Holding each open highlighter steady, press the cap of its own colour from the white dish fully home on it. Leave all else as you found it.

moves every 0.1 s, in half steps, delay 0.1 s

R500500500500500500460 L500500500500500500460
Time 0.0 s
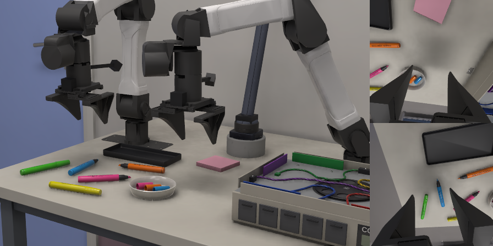C515 R446595609501600501587500451075 L509595571502600501587499450075

R500504487500510500460 L489504494499506502460
R500510469500526500463 L472510487499516504460
R497518446499544502500 L446520477498530506477
R498526426496558502500 L427530466496540507500
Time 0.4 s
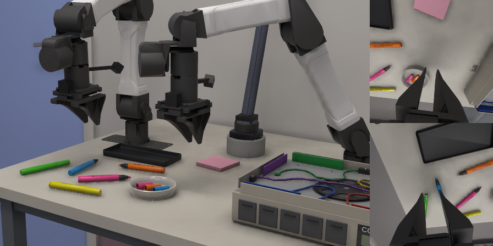C515 R446596606501600501581500441034 L506596569500600500583500444017

R499530416496568502500 L418540459495546509500
R497530415497572500500 L420544455495548509500
R499528419497568500500 L429544460495544506500
R499528422497564500500 L441544465493538505500
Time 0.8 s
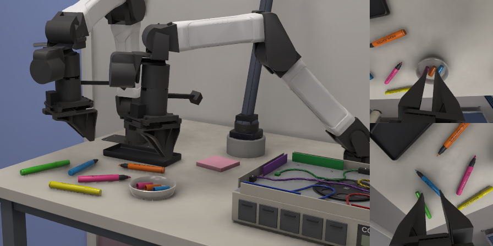C515 R446602590500600498546498411034 L490603562493600498562503421017

R499522438498550499500 L462542477496526502500
R500516453498538499500 L481538485497514500500
R500510472498524499500 L492530491498506499500
hold
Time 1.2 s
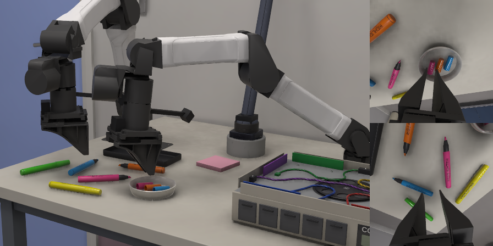C515 R446606579500600497515497401034 L483611558490599497548502412017

R499502494
hold
hold
L498510493
L495516493497498500500
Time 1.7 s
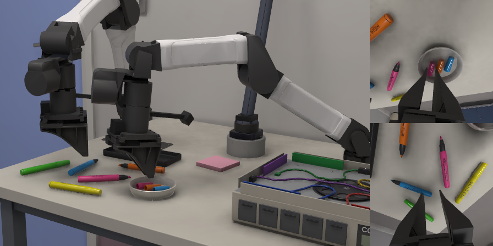C515 R446606579500600497513497401034 L483611558490599497548502412017

L495524493497496500500
L496534492
L498532496
L497524497
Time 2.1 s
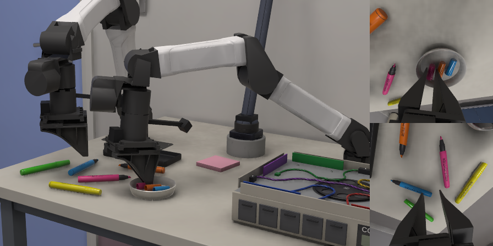C515 R446606579500600497513497401034 L482616558490599496549501413017

L500516497
hold
hold
hold
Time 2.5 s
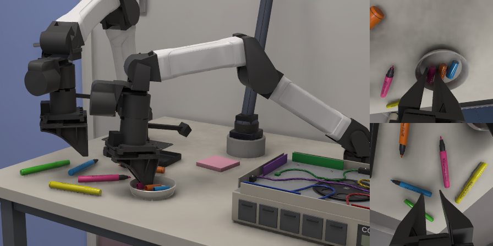C515 R446606579500600497513497401034 L482618558490599496549502413017

hold
hold
hold
hold
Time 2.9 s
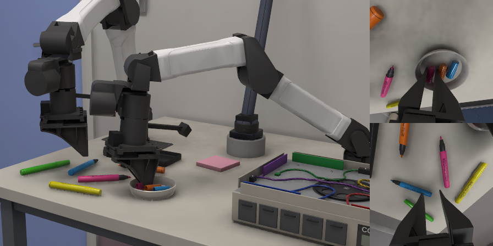C515 R446606579500600497513497401034 L482618558490599496549502413017

hold
hold
L501508496500498500490
hold
hold
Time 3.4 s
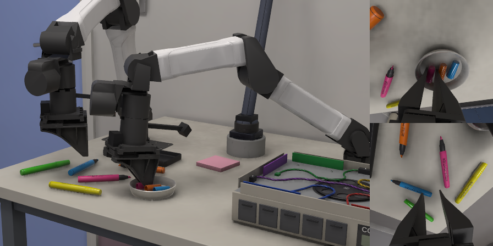C515 R446606579500600497513497401034 L482617558490599496549502413014

hold
R505502491 L503496497
R514502486 L506472499504498501500
R525502479 L513446506515496507500
R534504474 L525428517532490518500
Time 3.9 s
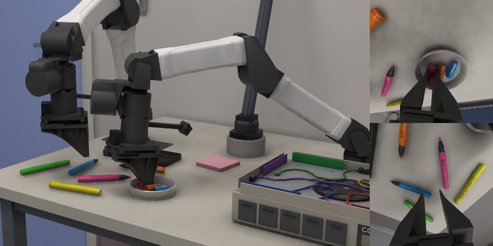C515 R447606577500600497513497401034 L483615558490599499550504413013

R540506470 L535422526547488528500
R540510473 L542430531555488534500
R535516477 L540446533555490534500
R524520483 L540460533552492532500
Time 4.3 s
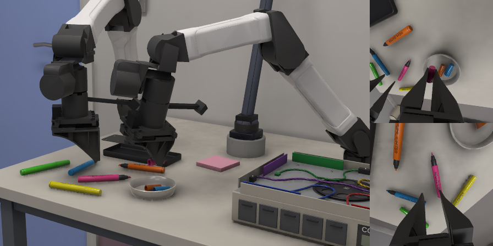C515 R455608573500600497513497401034 L489602563470592527552539424013

R514522489 L536470529543494527500
R508522496 L529476521532496521500
R503520500 L515482513519498515500
hold
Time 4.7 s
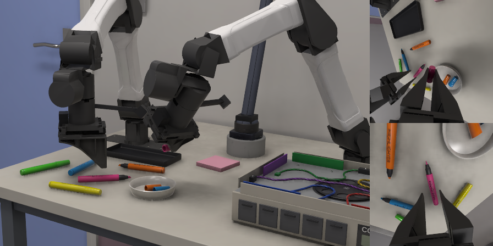C515 R457611571500600496513496401034 L495597567456577547546564438013

hold
L503496500502500501500
hold
hold
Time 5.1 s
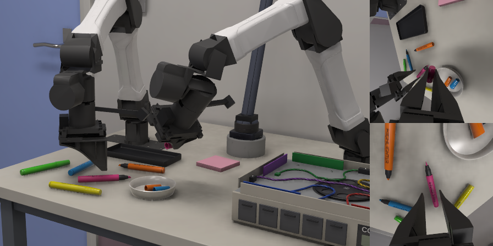C515 R457612571500600496513496401034 L496597568454574550544568441013

R503514500500500497500
R506524499
R506532499501500496500
R498534499
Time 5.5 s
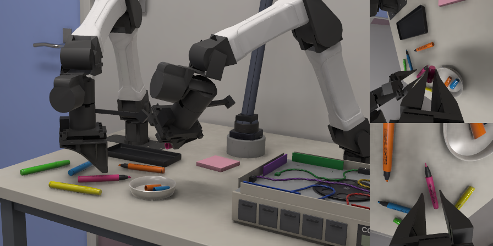C515 R458614571501600496513496401034 L496597568454574550544568441013

R501532498
R500526500
hold
R502508501
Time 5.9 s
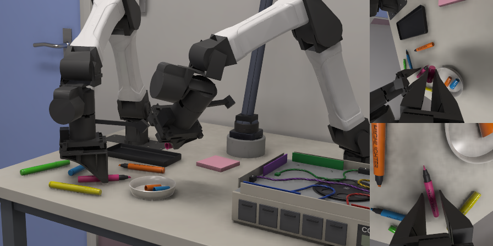C515 R458619571502600496512496401034 L496597568454574550544568441013

hold
hold
R500506503500500500473
hold
hold
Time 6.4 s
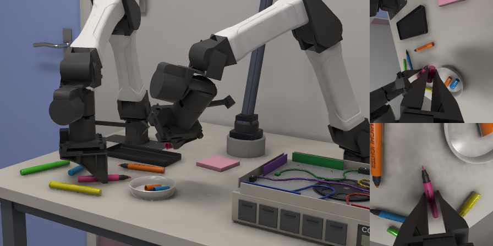C515 R458619570502600495512495401015 L496597568454574550544568441013

hold
R503496503500500497500 L497498503502500501500
R506474502497498497500 L494502508503502503500
R513452493485492493500 L488508511505504504500
R521434478466484488500 L482516516505508504500
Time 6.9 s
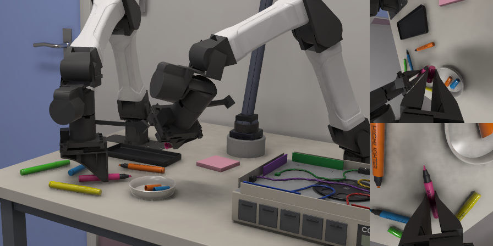C515 R459617571503600495513494401014 L495597569453573551543569441013

R532436467450474485500 L478522524506510502500
R537450468446470484500 L475522524506510502500
R534466471449472487500 L478516521505508504500
R530474476454474490500 L480512515505508504500
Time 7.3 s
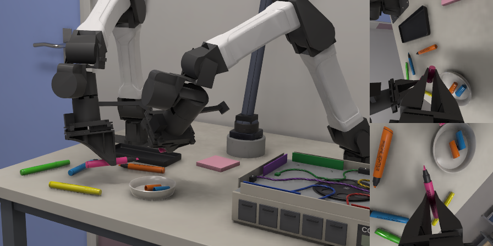C515 R465606565517592466527462411014 L491601573456570556539571441013

R527478483461478494500 L482510509
R523482491471482497500 L483508505503504503500
R517488495483490499500 L489504501
R508492499491496498500
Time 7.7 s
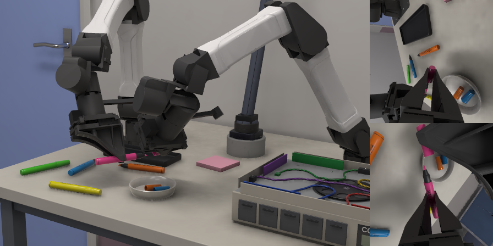C515 R469603562526582450536443426014 L489602574456568558536573442013

R506496499
hold
hold
L494506508500506500500
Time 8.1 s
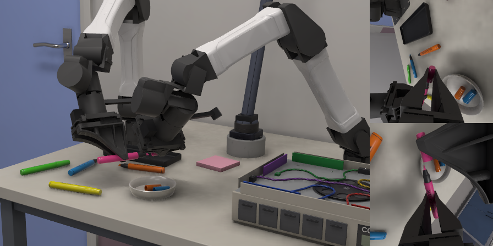C515 R470602562527581448536441428014 L488602574456568558536573442013

L491508511502512501500
L489508507
L493504502501506498500
L494500501
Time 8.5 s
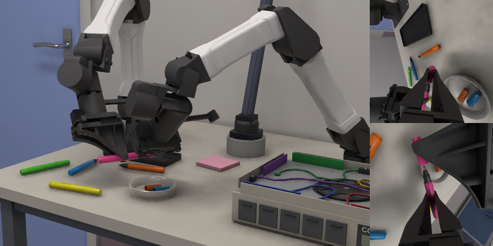C515 R470602562527581448536441428014 L487603575459568561532573440013

hold
hold
hold
L496504499
L491504495502502501500
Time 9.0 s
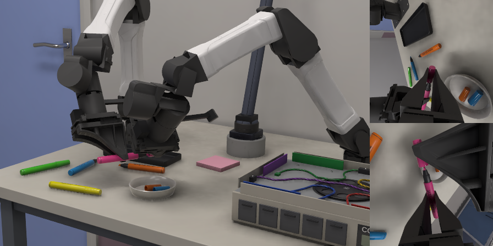C515 R470602562527581448536441428014 L486603574459568561532573440013

L487502497
R504496501 L484500495499500502500
R514498509501496496500 L476500485496500505500
R526498519506492489500 L465500474493498512500
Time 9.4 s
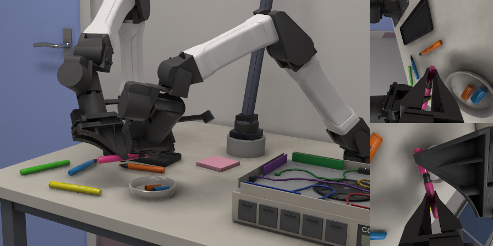C515 R471602562527581448536441428014 L483603573459568561531573439013

R548500536514488480500 L448496460487496523500
R576500559524484468500 L427488438479494535500
R604500588534478455500 L400476413470490550500
R634498617545472441500 L371460387458486567500
